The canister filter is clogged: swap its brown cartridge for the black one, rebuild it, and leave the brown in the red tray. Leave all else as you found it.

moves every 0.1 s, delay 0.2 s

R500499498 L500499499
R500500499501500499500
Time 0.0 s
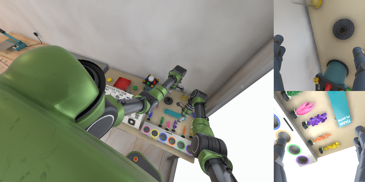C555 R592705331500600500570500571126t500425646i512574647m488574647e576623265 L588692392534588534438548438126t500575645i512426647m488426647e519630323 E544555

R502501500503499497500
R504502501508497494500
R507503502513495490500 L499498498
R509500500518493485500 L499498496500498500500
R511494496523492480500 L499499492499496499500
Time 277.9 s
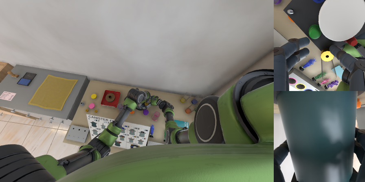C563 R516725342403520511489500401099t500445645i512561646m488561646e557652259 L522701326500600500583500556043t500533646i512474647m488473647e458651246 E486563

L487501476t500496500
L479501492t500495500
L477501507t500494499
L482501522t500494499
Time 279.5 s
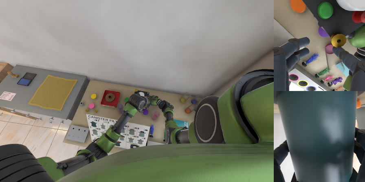C563 R516725343403520511489500401099t500444645i512561646m488560646e556652261 L519702318500600500583500555042t500533646i512474647m488473647e453652240 E486563

L489501533t500497500
L503501533t500501501
L515501527t500505501
L523501512t500508502
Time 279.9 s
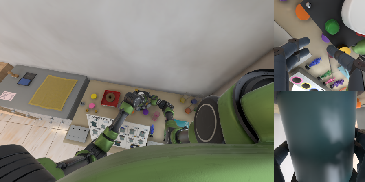C563 R516725343403520511489500401099t500444645i512561646m488560646e557652261 L515702323500600500584500555031t500522644i512474647m488473647e454652241 E486563

L527501496t500511502
L522501481t500511502
L515502468t500507501
L499502468
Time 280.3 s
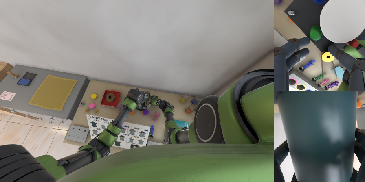C563 R516725342403520511489499401099t500445645i512561646m488561646e557652259 L522702326500600500583500556043t500533646i512474647m488473647e458651245 E486563

L487501476t500495500
L479501492t500494499
L477501507t500493499
L482501522t500494499
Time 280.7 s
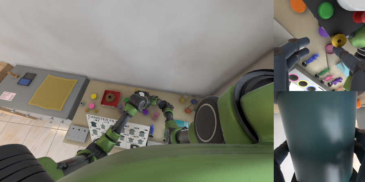C563 R516725343403520511489500401099t500445645i512561646m488561646e556652261 L520702318500600500583500555044t500534646i512474647m488473647e454652241 E486563

L490501532t500496500
L503501533
L516501527t500505501
L528501515t500508502
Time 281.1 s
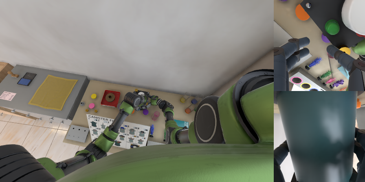C563 R516725343403520511489500401099t500445645i512561646m488561646e557652261 L515702325500600500584500555031t500521644i512474647m488473647e455651243 E486563

L536501504t500510502
L531501498t500510502
Lt500507501
Lt500503500
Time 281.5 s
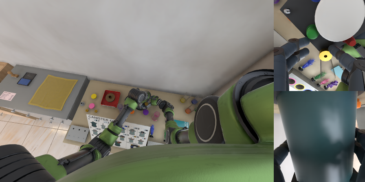C563 R516725342403520511489499401099t500445645i512561646m488561646e557652260 L523702327500600500583500555038t500529646i512474647m488473647e459650248 E486563

L503500501t500498500
Lt500496499
hold
hold
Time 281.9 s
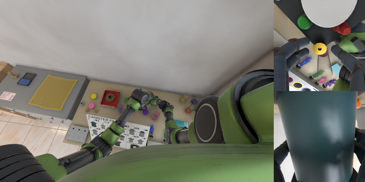C563 R516725343403520511489499401099t500445645i512561646m488561646e556652260 L525702327500600500583500555040t500531646i512474647m488473647e460650248 E486563

L496501489
L492500478
L488501473
L488500476
L485501484
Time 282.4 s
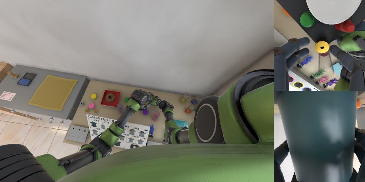C563 R516725343403520511489499401099t500445645i512561646m488561646e556652260 L524702323500600500583500555039t500529646i512474647m488473647e457651244 E486563

L482501492
L481500503t500498500
L483500511
L487501519t500499500
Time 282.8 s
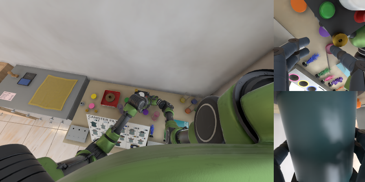C563 R516725343403520511489499401099t500445645i512561646m488561646e557652261 L519702318500600500584500555038t500528645i512474647m488473647e453652239 E486563

L492501525
L499501527500500500500t500504501
L506501526t500507502
L513501519t500509502
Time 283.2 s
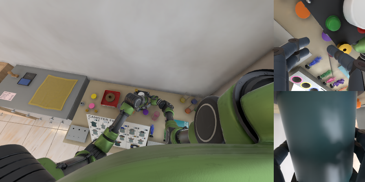C563 R516725343403520511489500401099t500445645i512561646m488560646e557652261 L515702323500600500584500555031t500521644i512474647m488473647e454651242 E486563

L519501511t500511502
L521501500t500512502
L521501491t500511502
L517501482t500507501
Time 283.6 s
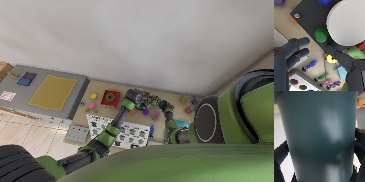C563 R516725343403520511489499401099t500445645i512561646m488561646e557652260 L518702328500600500583500555035t500525645i512474647m488473647e458651246 E486563

L510501477
L502501477t500498500
L495500479t500496500
L494498485t500494499
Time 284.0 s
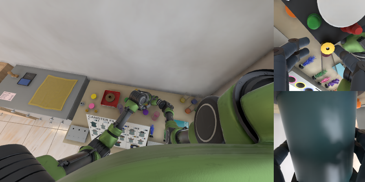C563 R516725343403520511489499401099t500445645i512561646m488561646e556652260 L523702323500600500584500555046t500536647i512474647m488473647e456651244 E486563

L496495491t500494499
L499491497t500495499
L501488501
L505489511
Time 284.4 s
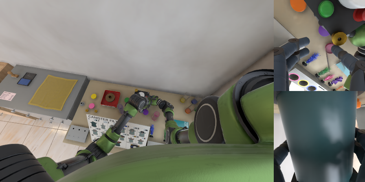C563 R516725343403520511489499401099t500445645i512561646m488561646e557652261 L521702318500600500584500555040t500531646i512474647m488473647e454652241 E486563

L509493520500499500500
L511497528500495500500
L512500530500490500500
L509505523500487500500
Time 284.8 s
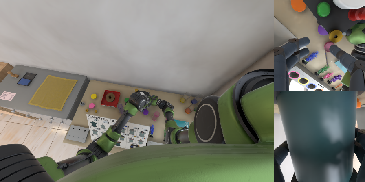C563 R516725343403520511489499401099t500445645i512561646m488561646e557652261 L523698320500600500584500555038t500528646i512474647m488473647e456651242 E486563

L506509513500486500500
L502512505500489500500
L500512502
L500509501
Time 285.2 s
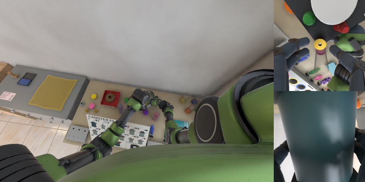C563 R516725343403520511489499401099t500445645i512561646m488561646e556652260 L526700327500600500575500566038t500528646i512474647m488473647e460650248 E486563

L500506501
hold
hold
hold
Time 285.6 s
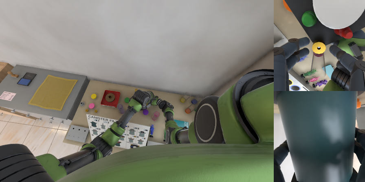C563 R516725343403520511489499401099t500445645i512561646m488561646e556652260 L526702327500600500573500569038t500528646i512474647m488473647e460650248 E486563

Lt500496500i500505500m500505500
Lt500488500i500513500m500513500
Lt500488500
Lt500499499i500501499m500501499
Lt500499498i500504497m500499498
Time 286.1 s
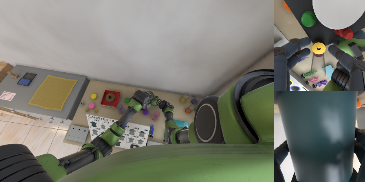C563 R516725343403520511489499401099t500445645i512561646m488561646e556652260 L526702327500600500573500569025t500521646i512478648m488480647e460650248 E486563

Lt500497498i500505497m500500499
Lt500495498i500506498m500502499
Li500507498m500503499
Lt500495498i500508498
Lt500495498i500508497m500502499
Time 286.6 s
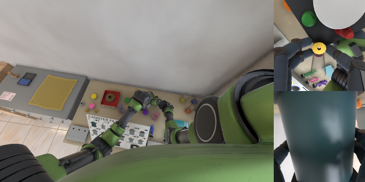C563 R516725343403520511489499401099t500445645i512561646m488561646e556652260 L526702327500600500573500569021t500519644i512478647m488484645e460650248 E486563

Lt500492498i500511497m500505499
L500500501500503500500t500491497i500512496
L500499501500505500500t500491497i500513496m500505499
L500499502500507500500t500490497i500514496
L500499502500508500500
R500501501500500500500 L500501500500499500500t500490497i500508498m500505499
L500501500500496500500m500506498
